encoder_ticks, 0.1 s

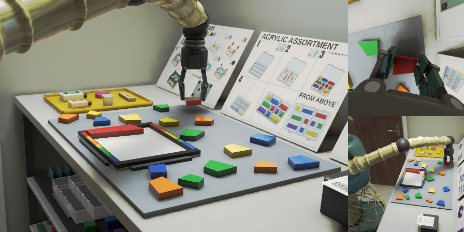R joints 111 -6 36 44 -34 -73 -17, 980 69 920, 1 0 -100, 73 -68 1, 52. Torso joints 559. Base. Camera -28 -915 1236, 66 70 -27, 73 -68 3
3308,1984,2461,2552,1665,1219,1858,52,559,0,0,2048

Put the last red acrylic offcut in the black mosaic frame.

3382,2020,2452,2694,1673,1269,2006,43,558,0,0,2048
